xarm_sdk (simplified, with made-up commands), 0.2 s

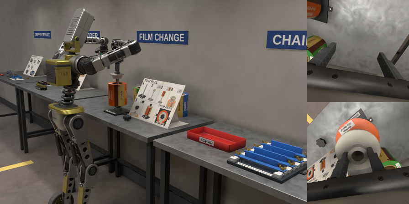R 348 -94 307, 0 0 -100, 43 90 0, 43. L 409 171 317, -1 0 -100, -3 100 0, 97. Base. Camera -1002 -1983 588, 66 72 -21, 74 -67 1
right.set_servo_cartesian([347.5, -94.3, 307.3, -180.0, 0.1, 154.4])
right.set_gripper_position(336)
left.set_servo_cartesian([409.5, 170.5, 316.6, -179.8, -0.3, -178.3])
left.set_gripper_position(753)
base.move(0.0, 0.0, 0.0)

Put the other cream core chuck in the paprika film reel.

right.set_servo_cartesian([347.5, -94.3, 296.3, -180.0, 0.1, 154.4])
right.set_gripper_position(257)
left.set_servo_cartesian([409.4, 170.6, 316.6, -179.8, -0.3, -178.3])
base.move(-0.1, 0.0, 0.0)
